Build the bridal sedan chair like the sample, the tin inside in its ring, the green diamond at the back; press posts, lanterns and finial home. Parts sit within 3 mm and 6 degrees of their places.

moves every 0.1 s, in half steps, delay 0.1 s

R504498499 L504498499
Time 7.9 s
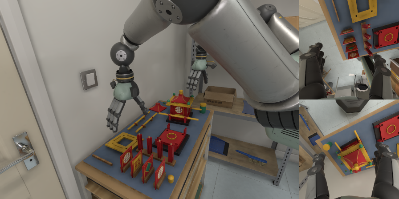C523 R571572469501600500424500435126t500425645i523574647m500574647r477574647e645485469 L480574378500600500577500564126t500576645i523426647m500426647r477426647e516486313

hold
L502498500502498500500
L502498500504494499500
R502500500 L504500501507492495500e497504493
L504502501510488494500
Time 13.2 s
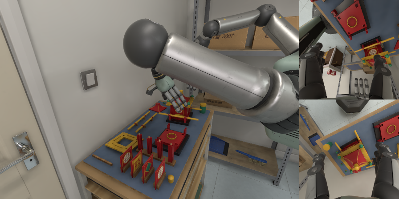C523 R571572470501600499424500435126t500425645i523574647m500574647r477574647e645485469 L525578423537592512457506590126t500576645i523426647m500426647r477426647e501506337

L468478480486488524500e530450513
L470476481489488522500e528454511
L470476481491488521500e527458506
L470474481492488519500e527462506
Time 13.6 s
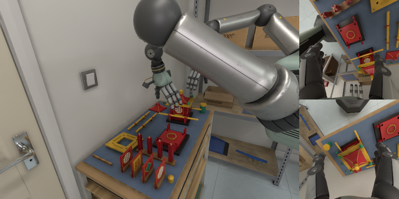C523 R571572470501600499424500435126t500425645i523574647m500574647r477574647e645485469 L517573419520598506448506585126t500576645i523426647m500426647r477426647e507495338

L473476482492490517500e525466506
L477476482494490515500e524470503
L479478485495490513500e522474503
L483480486495492511500e519480504
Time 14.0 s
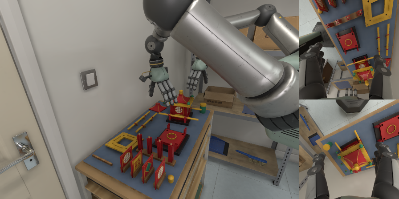C523 R571572470501600499424500435126t500425645i523574647m500574647r477574647e645485469 L511568415508600502440503580126t500576645i523426647m500426647r477426647e512487338

L486482489497494512500e516484504
R502498498 L490486490498494510500e511486505
L494490492e509490504
L497494495500498502500e505496505
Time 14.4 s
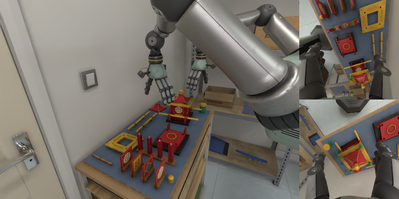C523 R571572470501600499424500435126t500425645i523574647m500574647r477574647e645485469 L507565413501600501437500577126t500576645i523426647m500426647r477426647e516483337

L501496496500498502500
L502496498
hold
hold
hold
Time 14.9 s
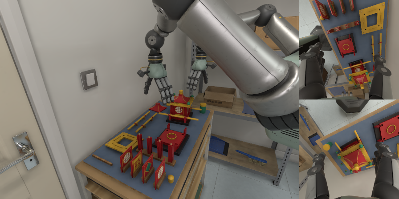C523 R571572469501600499424500435126t500425645i523574647m500574647r477574647e645485469 L507565412500600500436500576126t500576645i523426647m500426647r477426647e517482337

hold
hold
L505498497
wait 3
R502492498e498496502 L504492501e500494508
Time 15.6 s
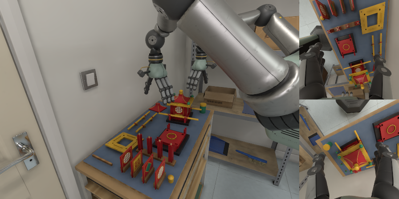C523 R571572469501600499424500435126t500425645i523574647m500574647r477574647e645485469 L507565412500600500436500576126t500576645i523426647m500426647r477426647e517482337

R502480498e498482502 L504480501e500482508
R502466498e496468499 L502464498e501468506
R504452499e497460497 L503452497e503460507
R504448499e497458497 L502448498e503456507
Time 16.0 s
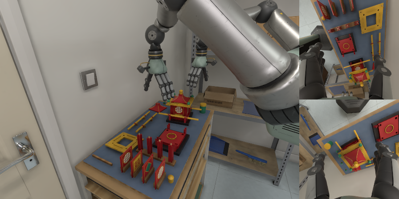C523 R571567469501600499424500435126t500425645i523574647m500574647r477574647e645481468 L507559412500600500436500576126t500576645i523426647m500426647r477426647e517478337

R502454498e496460499 L502452498e500458508
R502458500e496460501 L502456500e500458508
R502458500e496460499 L502458500e500458508
R502458498e496462499 L502460498e501460506
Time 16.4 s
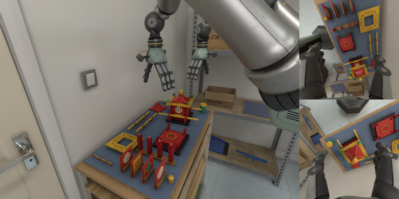C523 R571557470501600499424500435126t500425645i523574647m500574647r477574647e646472468 L507549412500600500436500576126t500576645i523426647m500426647r477426647e517469337

R502460498e496462501 L504460499e499462506
R502468498e495466505 L504466499e494464507
R502482498e495478505 L502482498e494476507
hold
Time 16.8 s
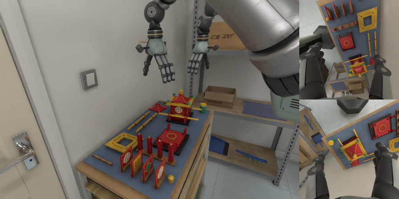C523 R571549469501600500424500435126t500425645i523574647m500574647r477574647e645463468 L507541412500600500436500576126t500576645i523426647m500426647r477426647e517460337

hold
hold
hold
hold
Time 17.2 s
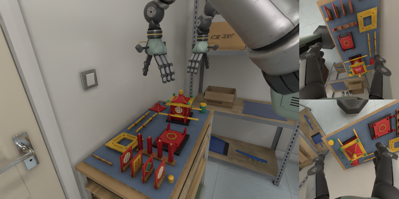C523 R571549470501600499424500435126t500425645i523574647m500574647r477574647e645462469 L507542412500600500436500576126t500576645i523426647m500426647r477426647e517459337

B502499505
B506498518
B512496535
B518495550
